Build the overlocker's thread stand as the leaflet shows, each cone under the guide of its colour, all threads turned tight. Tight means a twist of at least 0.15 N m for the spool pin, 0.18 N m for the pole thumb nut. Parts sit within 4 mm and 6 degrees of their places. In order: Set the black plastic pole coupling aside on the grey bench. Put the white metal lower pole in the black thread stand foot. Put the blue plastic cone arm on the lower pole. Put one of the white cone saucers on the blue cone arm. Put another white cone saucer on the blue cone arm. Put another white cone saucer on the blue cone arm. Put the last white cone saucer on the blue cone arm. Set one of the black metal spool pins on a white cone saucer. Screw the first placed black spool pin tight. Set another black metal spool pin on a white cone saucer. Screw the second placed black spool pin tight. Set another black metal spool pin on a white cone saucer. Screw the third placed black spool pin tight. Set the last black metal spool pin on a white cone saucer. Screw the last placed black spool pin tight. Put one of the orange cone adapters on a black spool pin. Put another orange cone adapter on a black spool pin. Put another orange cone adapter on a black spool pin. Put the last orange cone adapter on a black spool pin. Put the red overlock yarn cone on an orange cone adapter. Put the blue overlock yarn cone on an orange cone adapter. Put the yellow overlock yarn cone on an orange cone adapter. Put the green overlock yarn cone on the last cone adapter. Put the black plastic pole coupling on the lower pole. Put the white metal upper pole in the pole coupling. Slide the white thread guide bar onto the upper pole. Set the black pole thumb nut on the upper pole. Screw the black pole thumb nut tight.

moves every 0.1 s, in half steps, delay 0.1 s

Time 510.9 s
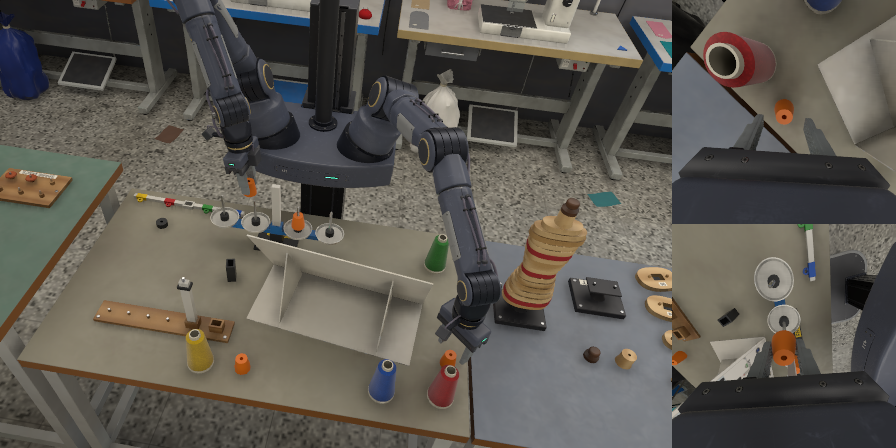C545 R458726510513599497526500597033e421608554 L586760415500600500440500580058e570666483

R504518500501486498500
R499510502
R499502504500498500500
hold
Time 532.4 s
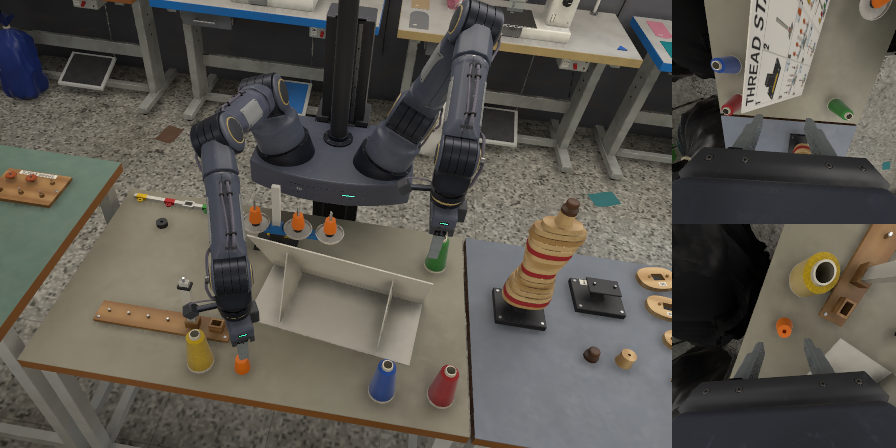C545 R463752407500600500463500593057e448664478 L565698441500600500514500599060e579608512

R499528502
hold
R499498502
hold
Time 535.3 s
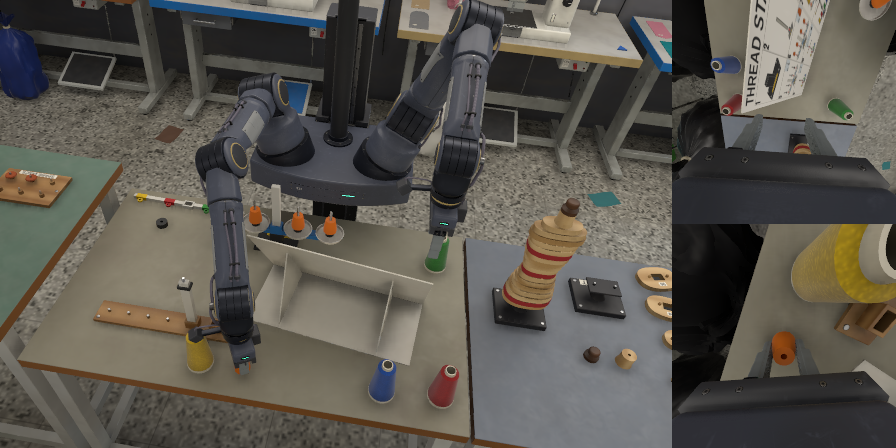C545 R463771407500600500463500593032e449676476 L565698441500600500514500599060e579608512

R499468502 L504500484500488500500
R499440502 L508500469500478500500
R501418503 L511502457500472500500
R501402503 L515504448500466500500
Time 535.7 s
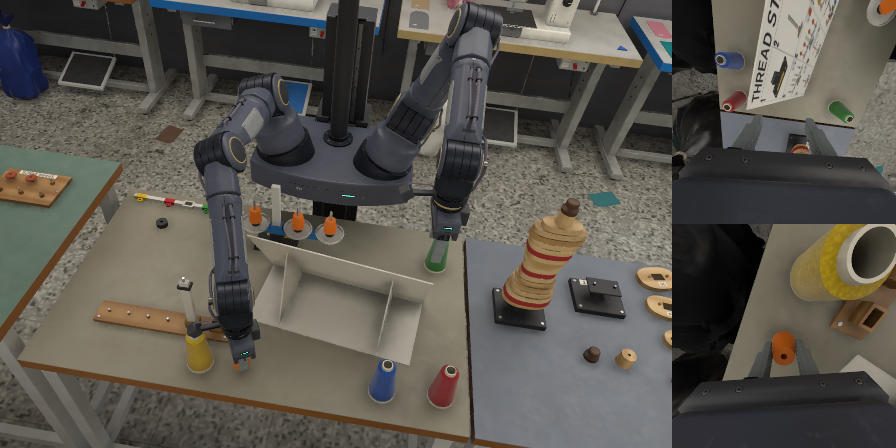C545 R463764407500600500463500593032e449671477 L566699437500600500505500600068e578610509

R500400504 L515504446498464499500
R498398510 L515504446498464499500
R495400522 L515504446500464500500
R490408541500502500500 L515504446500464500500
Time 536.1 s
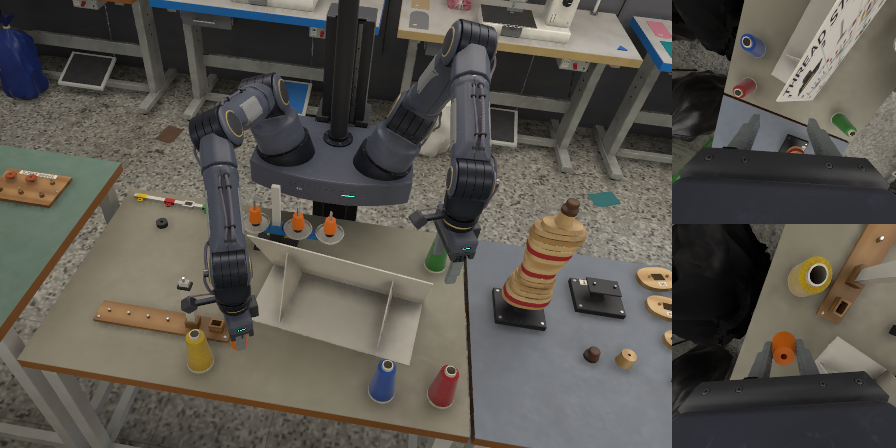C545 R463743408500600500463500593032e447657480 L570700425500600500479500598068e574615499

R485424563500506500500 L514504445498464499500
R480446582502512501500 L513504447498462499500
R477468594503516499500 L514506450498464499500
R477486599501516498500 L514512454498464499500
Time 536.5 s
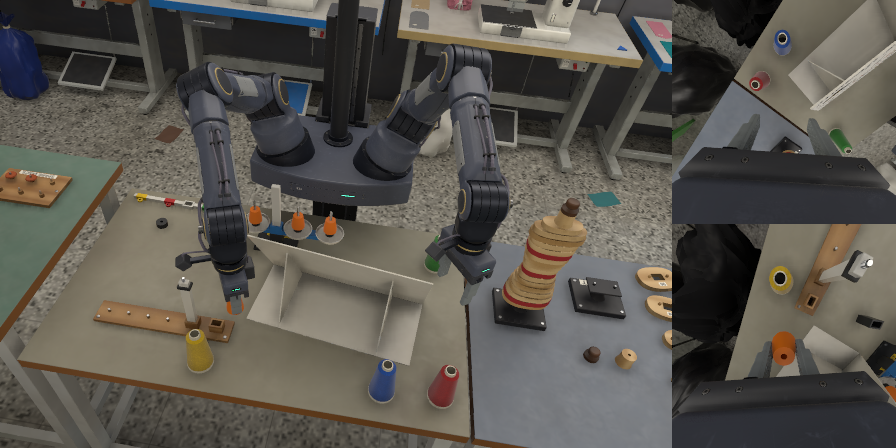C545 R460726420500600499467500595032e441639491 L573701412500600500452500588068e571622488

R477496601500514500500 L512516460499464502500
R476500602502514501500 L509520463499464502500
R474500602502514501500 L510528465498466499500
R474500602502512501500 L511546461498474499500
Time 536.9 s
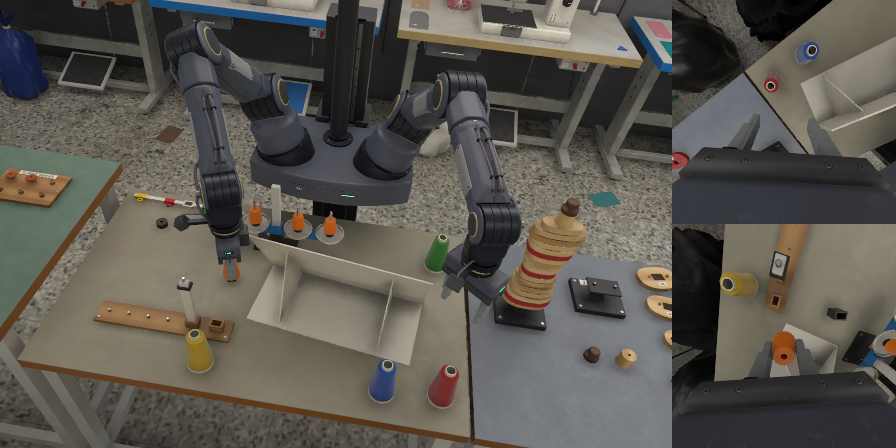C545 R455725442500600499478500598032e434625506 L576705402500600501430499572068e570631479

R476498602500512500500 L511566461500484500500
R477498599500514500500 L509586471
R477500601503514499500 L504596484
R476500602503514499500 L502600494
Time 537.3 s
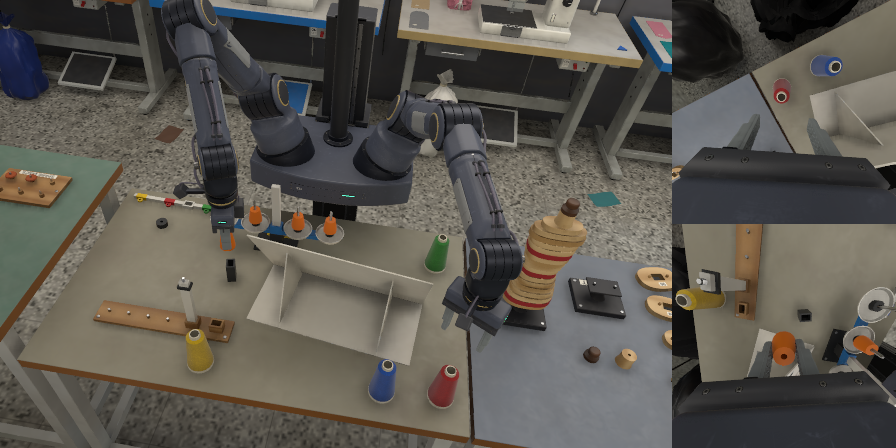C545 R450725463500600499488501599032e431616521 L578719394500600501421499562068e570644471

R477498601500512500500 L500590500
R476498602500512500500 L499570502
R476498602502514501500 L499542502
R477500601502514501500 L501516503
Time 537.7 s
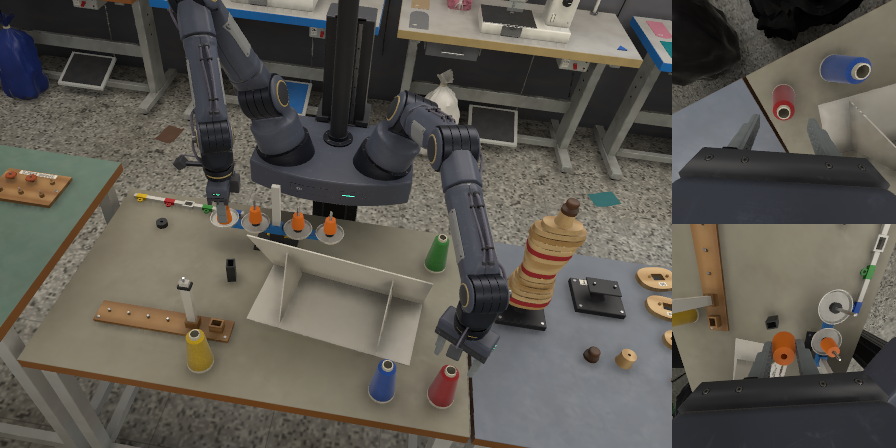C545 R444725486500600499498501600032e430609538 L578738393500600501421499562068e570653467

R477502601500514500500
R478506592500514500500 L499498502
R480514581502512501500 L499498502
R489524549502508501500
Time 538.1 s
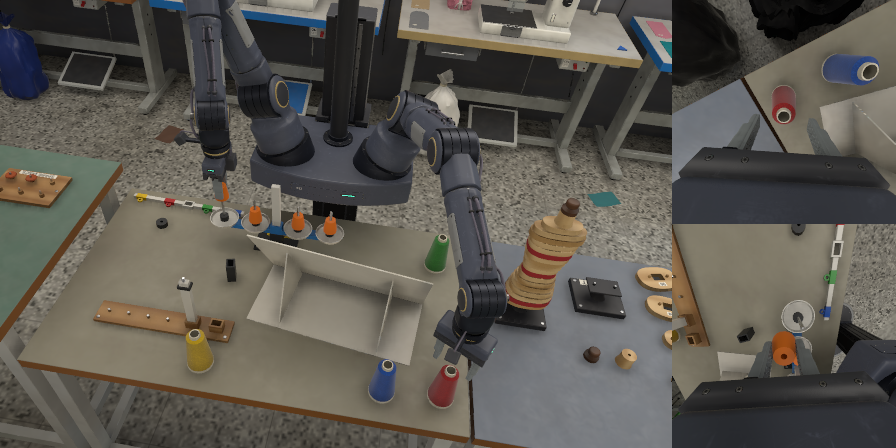C545 R439726507500600499509501600032e432606556 L578741393500600500421500562068e571654466

R496526520500506500500
R500516506
hold
R501498503500500500500
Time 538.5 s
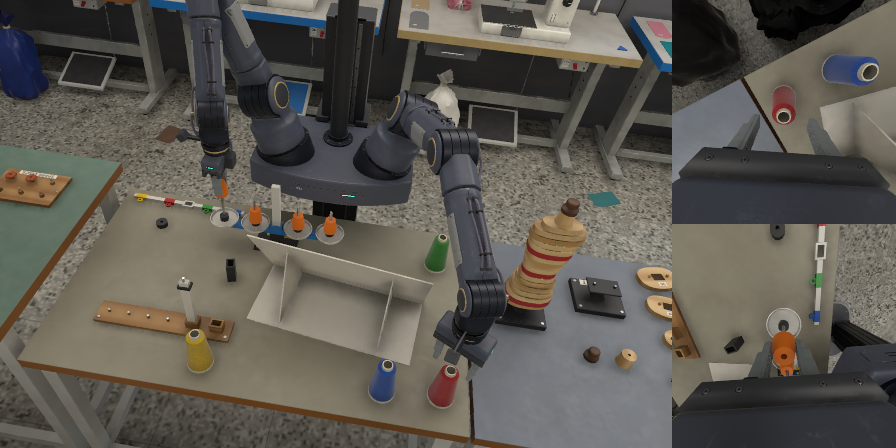C545 R438730513500600500514500599032e432606556 L578741393500600500421500562068e570654466

hold
R500500500
R500504500
R500506500
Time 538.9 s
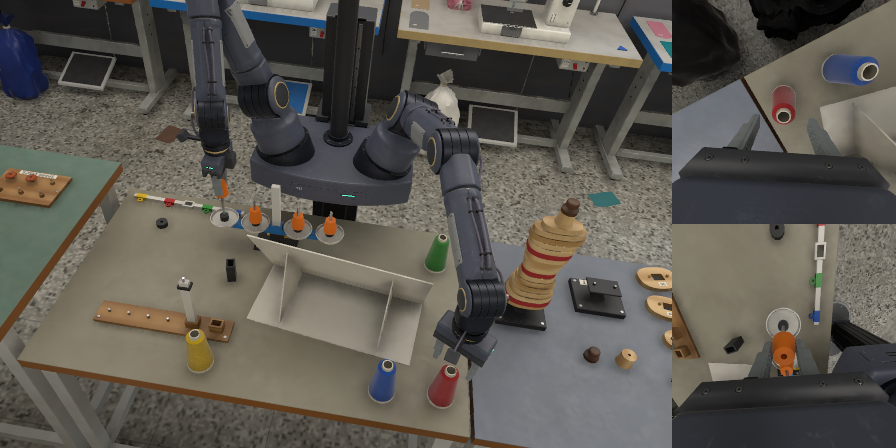C545 R438730513500600500514500599032e432606556 L578741393500600500421500562068e570654466

R500506500
R500506500
R499508502
R499510502
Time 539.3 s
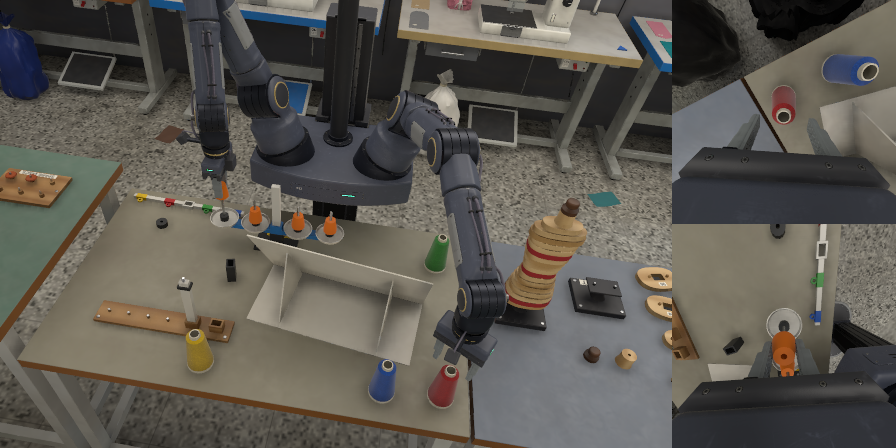C545 R438732513500600500514500599032e431606553 L578741393500600500421500562068e570654466

R501510503
R501510503
R501510503
R501508503
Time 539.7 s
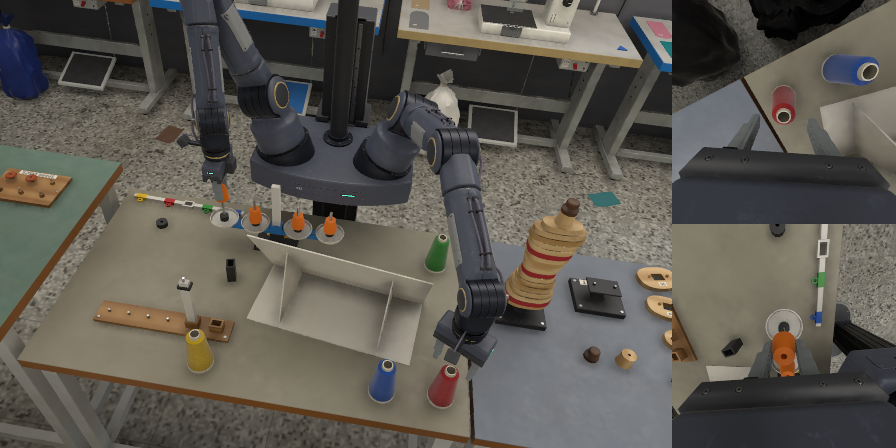C545 R438734513500600500514500599032e430607550 L578741393500600500421500562068e570654466

R499504502
hold
hold
hold
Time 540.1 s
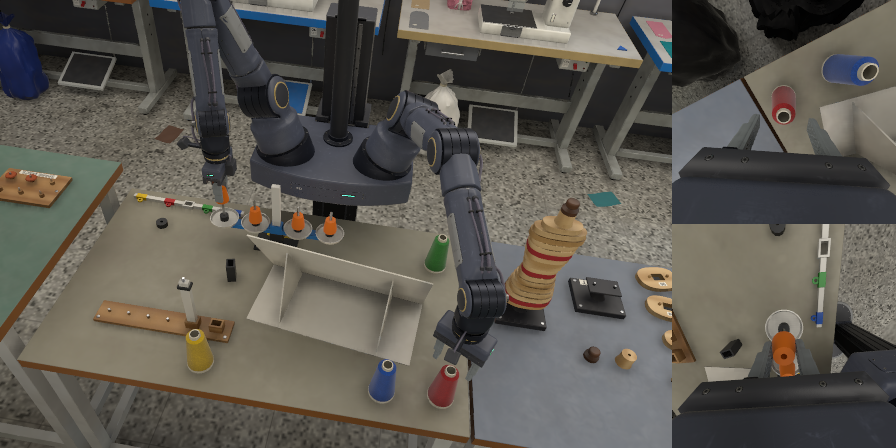C545 R438736513500600500514500599032e429608548 L578741393500600500421500562068e570654466

R502510501
R502522501
R501538503
R499548502
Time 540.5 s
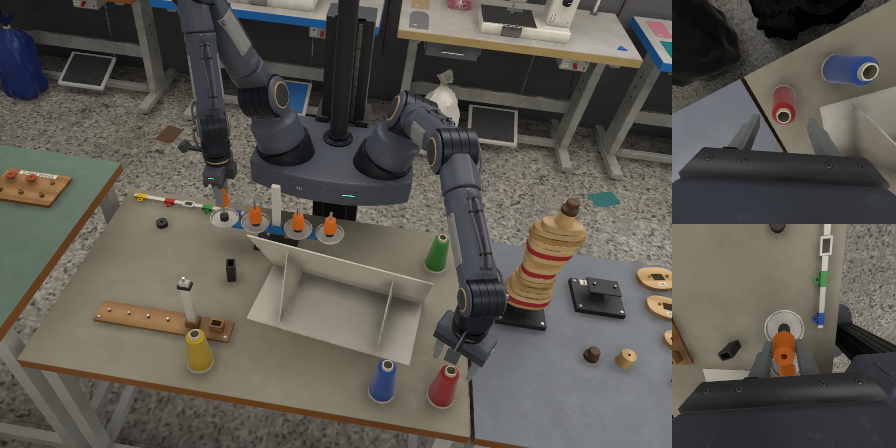C545 R438739513500600500514500599032e428609545 L578741393500600500421500562068e570654466

R501546503
R501536503e498522441
R501524503
R499514502
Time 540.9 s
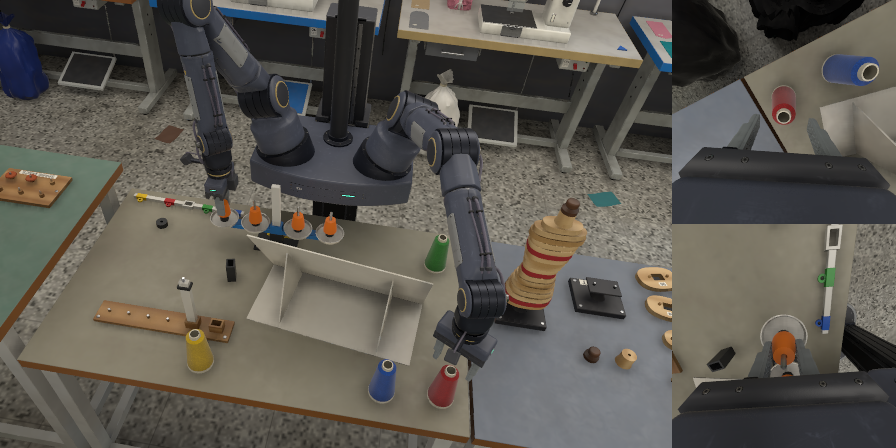C545 R438749513500600500514500599032e427614530 L578741393500600500421500562068e570654466

hold
hold
hold
R501500503
R501500503500500500518 L501502503
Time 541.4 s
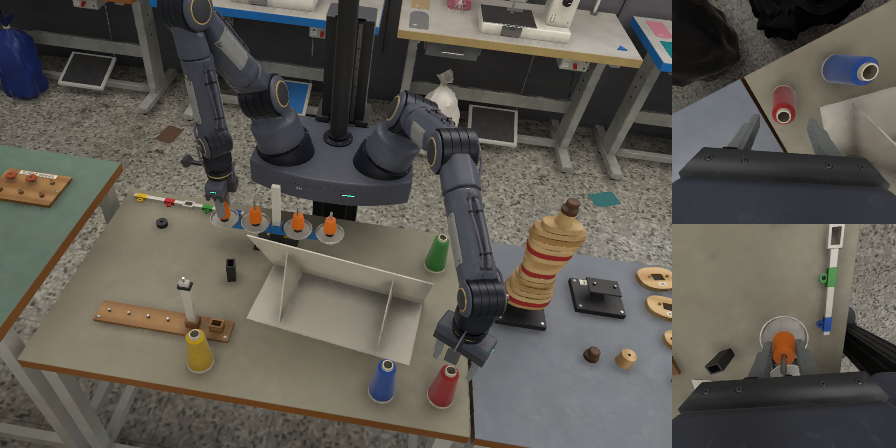C545 R438750513500600500514500599032e428615527 L578741393500600500421500562068e570654466

L501514503
L501528503
L499544502
L499554502
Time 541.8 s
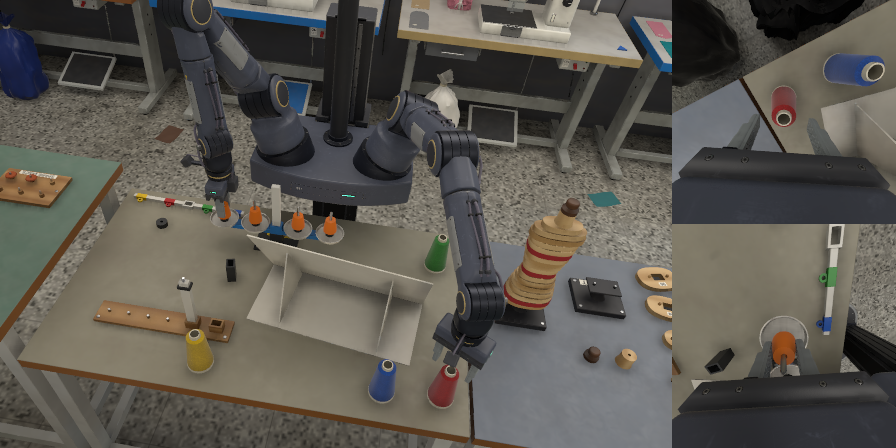C545 R438750513500600500514500599032e428615527 L578744393500600500421500562068e571656466

L501548503
R499498502 L501530503
R499486502 L499512502
R501468503 L499500502498500499460
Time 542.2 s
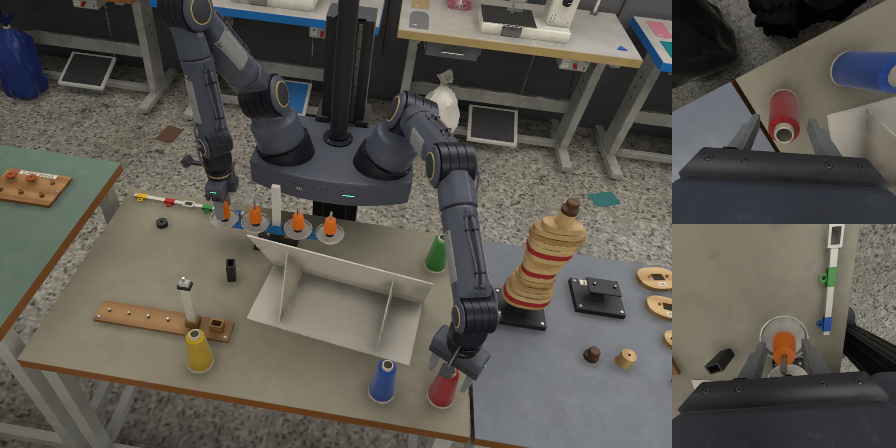C545 R438750513500600500514500599050e427615527 L578754393500600501421500562068e571662464

R499440502
R496418500500500500510
R480418492 L501498503
R458430481
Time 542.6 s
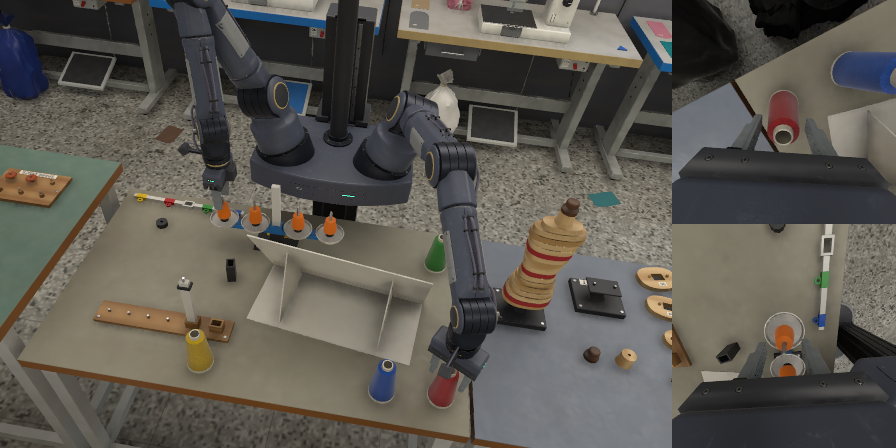C545 R437738513500600500514500599050e428609546 L578754393500600500421500562054e571661464

R432456470
R414474463
R404480459
R406482460
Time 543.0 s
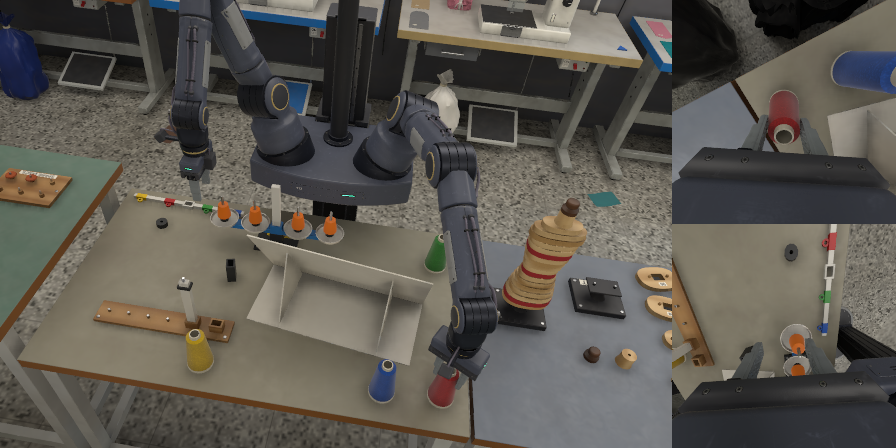C545 R424727506500600500514500599060e430607555 L578754394500600500421500562044e571662464

R408482461
R404480459
R406480460
R406480460
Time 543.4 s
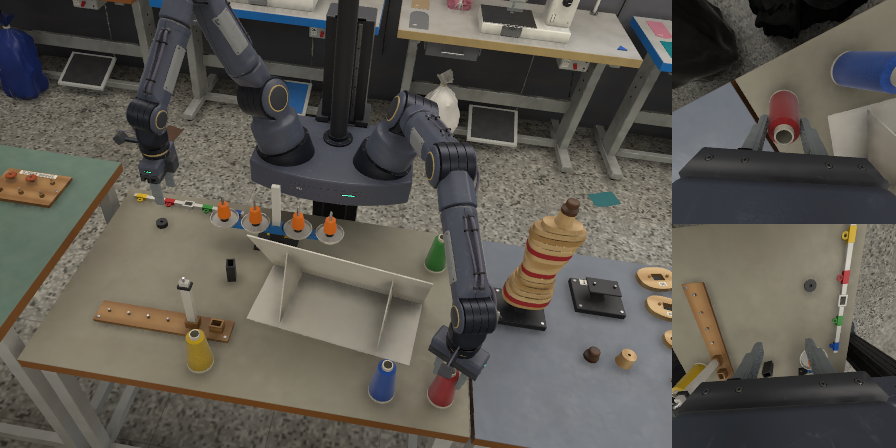C545 R403723497501600500514500599060e425610549 L578754394500600500421500562044e571662464

R409482463
R417484466
R441488474
R465492486
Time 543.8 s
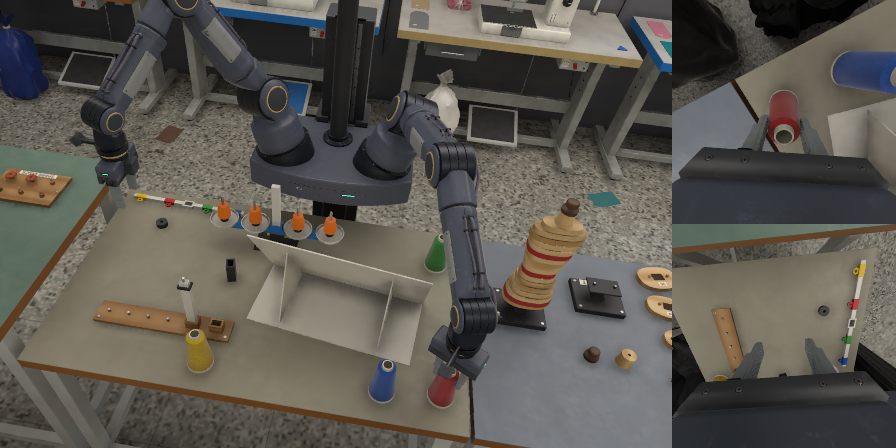C545 R383719488501600500514500599060e418615542 L578754393501600500421500562044e571662464

R485494494
hold
hold
R501498503
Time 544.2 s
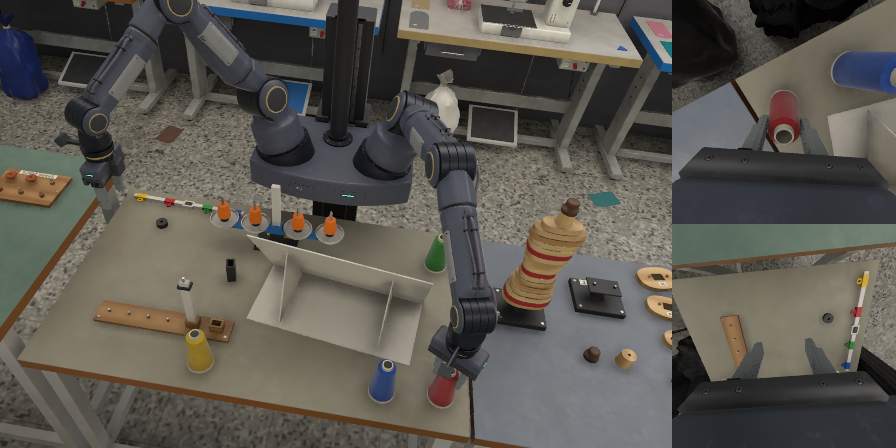C545 R378718486500600500514500599060e416617540 L578754393501600500421500562044e571661464

L502498501
L502484501
L501466503
L499434502e493468508
L501410503e490458513
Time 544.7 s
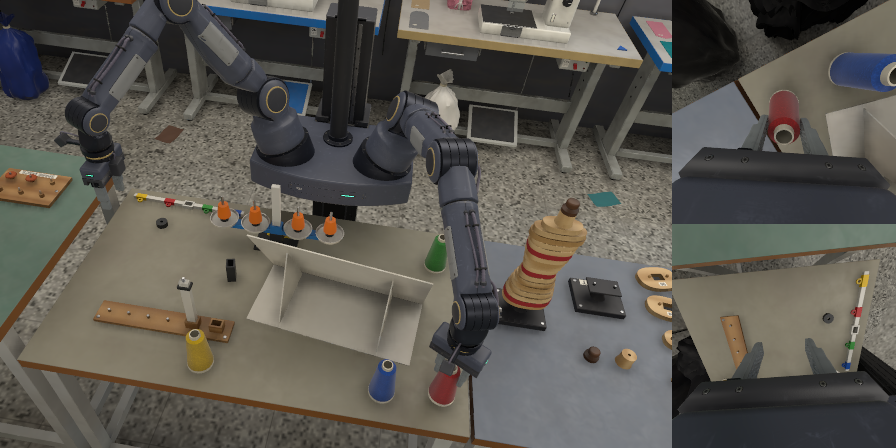C545 R378718486500600500514500599060e416616540 L578750393500600500421500562044e571659465

L501394503
L501394503
L501394503
L501394503
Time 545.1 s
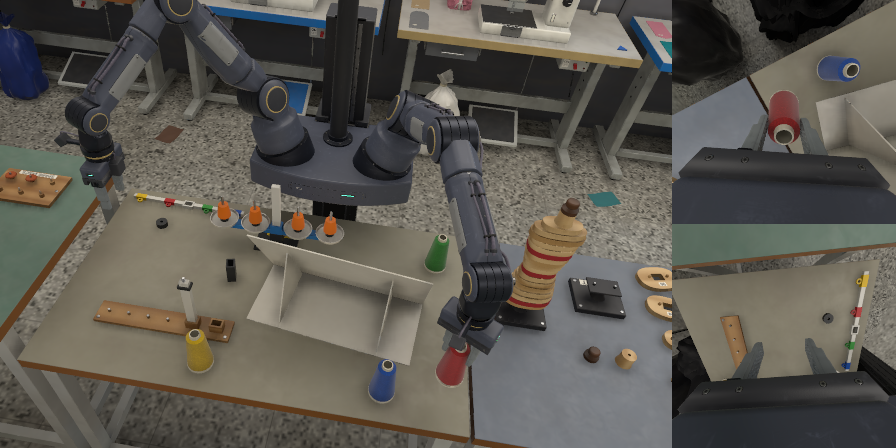C545 R378718486500600500514500599060e416616540 L578727393500600500421501562044e570649469

L501390503
L499392502
L499394502
L500394506
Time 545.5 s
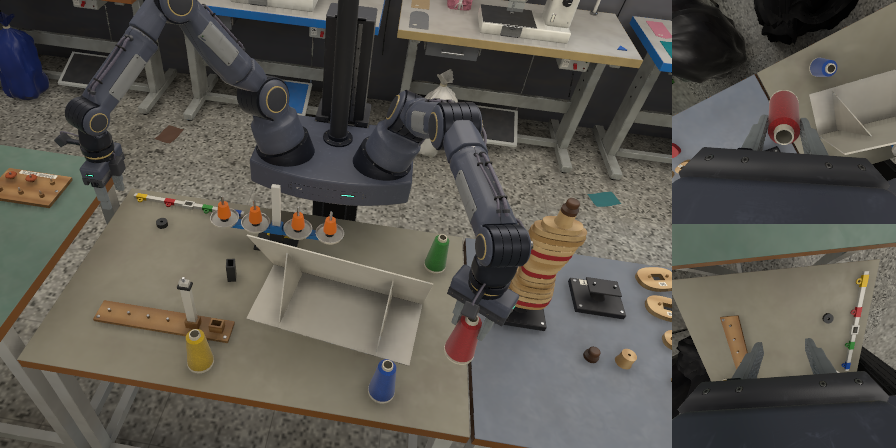C545 R378718486500600500514500599060e416616540 L578703393500600500421501562044e570643472

L491398518
L479406530500502500500
L463428550500510500500
L452450567500520500500
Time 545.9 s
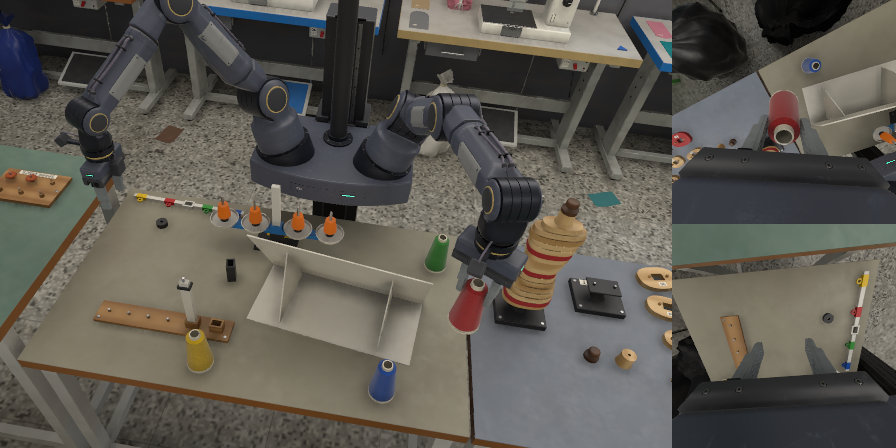C545 R378718486500600500514500599060e416616540 L575682398500600500422501563044e569639474

L445474577500524500500
L438494583502524501500
L435506586502524501500
L435510586500524500500
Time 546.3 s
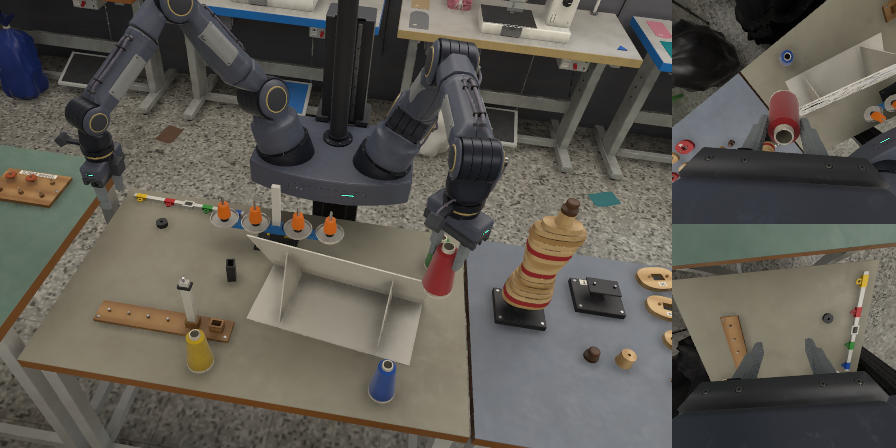C545 R378718486500600500514500599060e416616540 L562678414501600500435500576044e566620491

L437510587500522500500
L437510587502522501500
L437512587502522501500
L438512585502522501500
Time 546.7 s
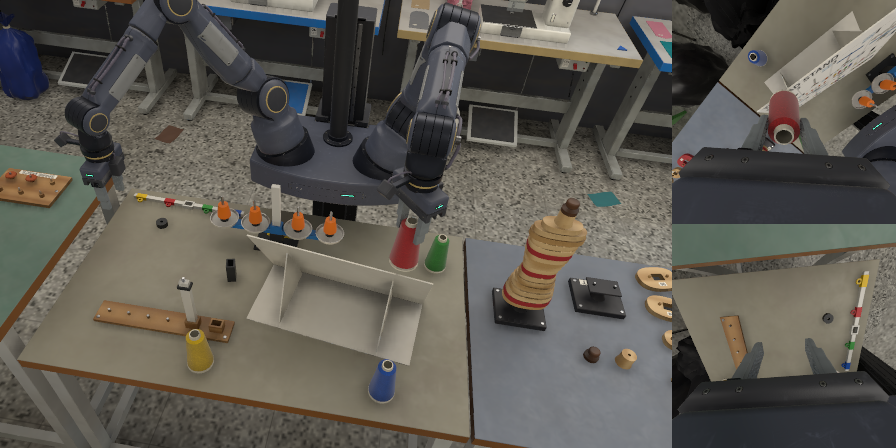C545 R378718486500600500514500599060e416616540 L547681433501600500449501586044e567609506

L437510587502522501500e502480548
L437508587500522500500
L438510583500522500500
R502498501 L438510583502522501500
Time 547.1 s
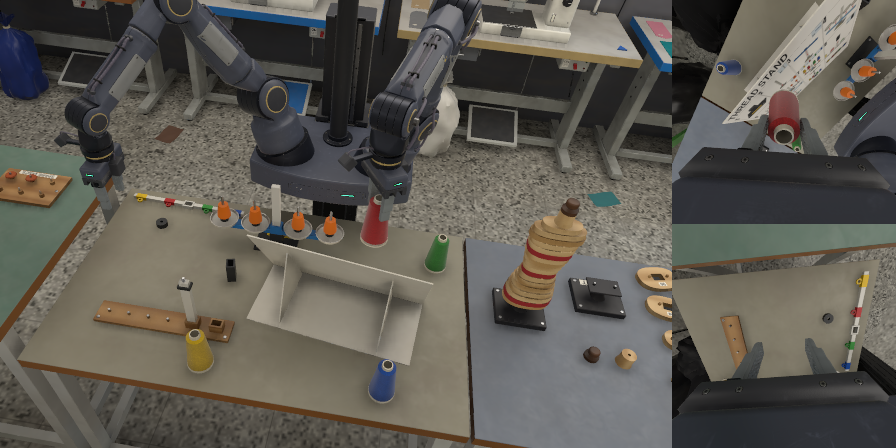C545 R378718486500600500514500599060e416617540 L533684451501600499464501593044e568605517

L438510585502522501500
L438510585500522500500
L436510584499522502500
L438510585501522503500
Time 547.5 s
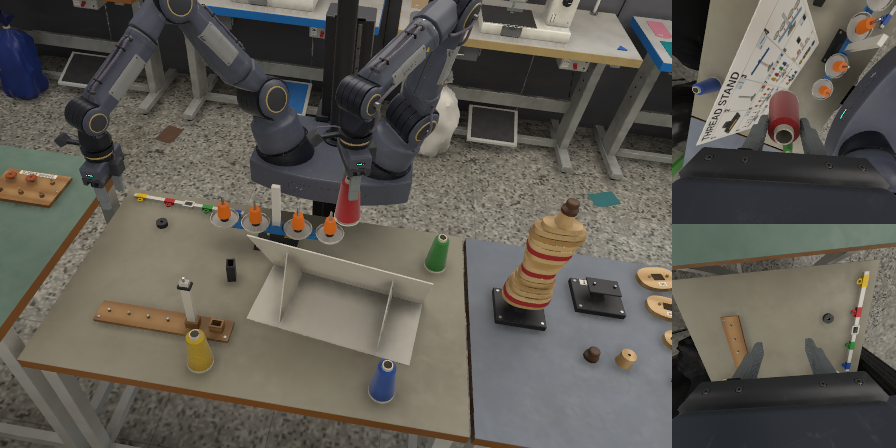C545 R378718486500600500514500599060e416617540 L518686470501600499480501598044e569603524

L438510585502522501500
L437510587500524500500
L438514585500524500500
L439520581502522501500
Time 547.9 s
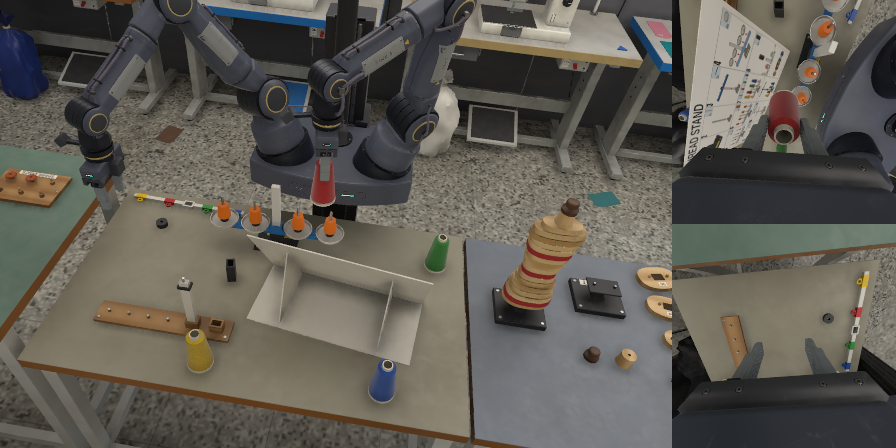C545 R378718486500600500514500599060e416617540 L504689488500600499498501600044e566602527

L446538575502522501500
L452558567500520500500
L467574545499512502500e443506496
L482584527
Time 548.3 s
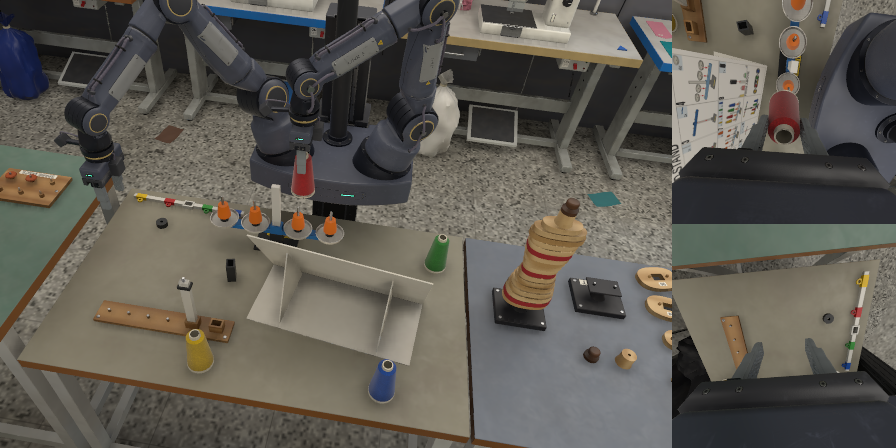C545 R378718486500600500514500599060e416617540 L492700503501600500514500599044e557602526

L494570515
L500544504
L504522501500500500500
hold
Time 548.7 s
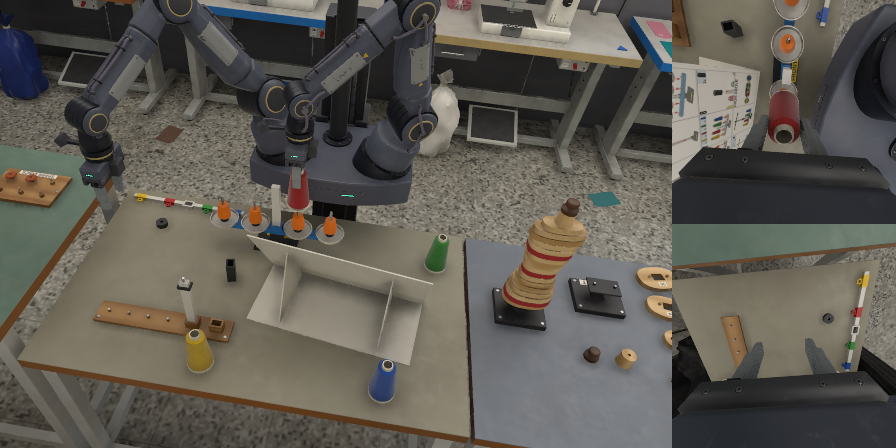C545 R378718486500600500514500599060e416617540 L490713506500600500514500599044e547604524

L502498501
hold
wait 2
L502510501
L502524501
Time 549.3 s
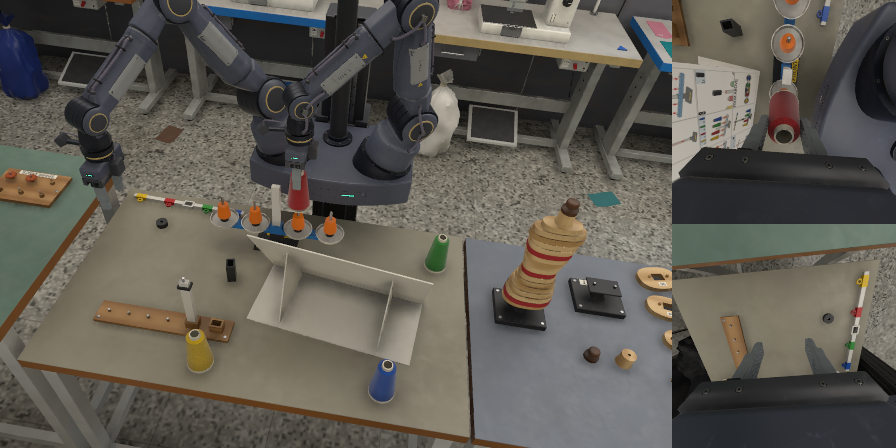C545 R378718486500600500514500599060e416617540 L490714506500600500514500599044e547604524

L504542501
L504556501
L502562501
L502560501
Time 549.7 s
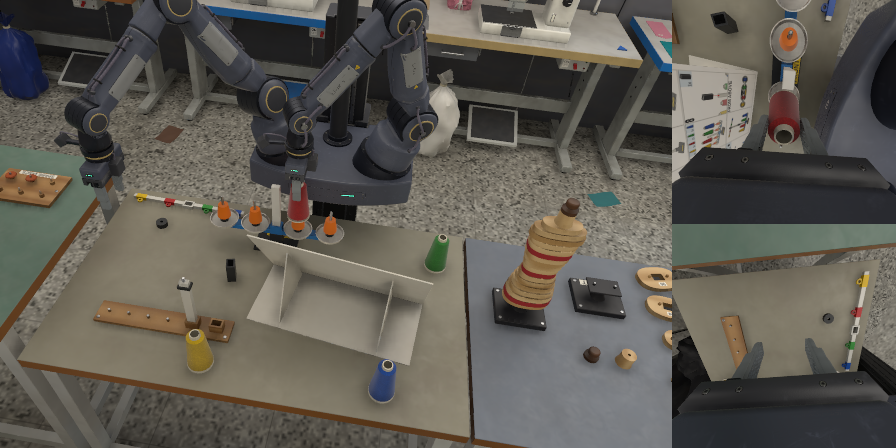C545 R378718486500600500514500599060e416617540 L490724505500600500514500599044e541606521

L504554501
L504542501
L504528501
L504516501
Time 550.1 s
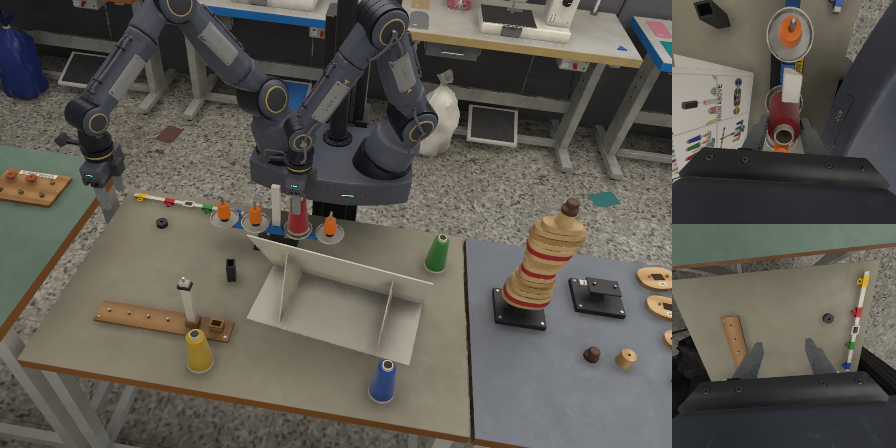C545 R378718486500600500514500599060e416617540 L490736505500600500514500599044e532611517

L502504501
hold
hold
L502500501500500500516
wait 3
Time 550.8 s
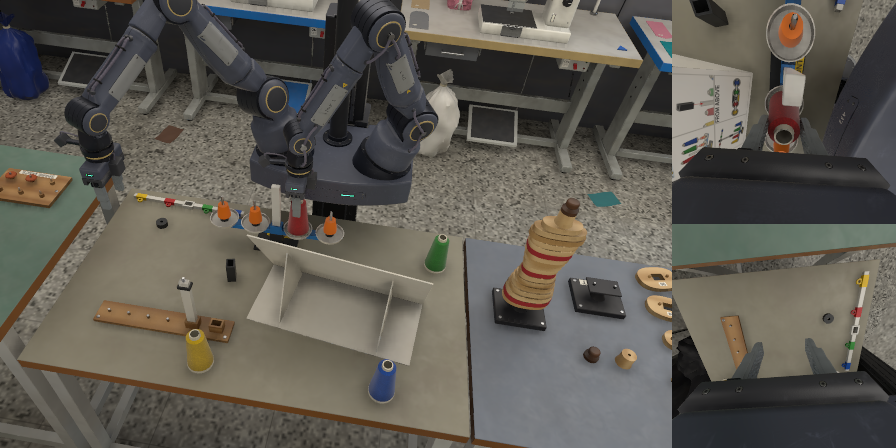C545 R378718486500600500514500599060e416617540 L490737505500600500514500599044e530612517

hold
hold
L503490503
L503476503
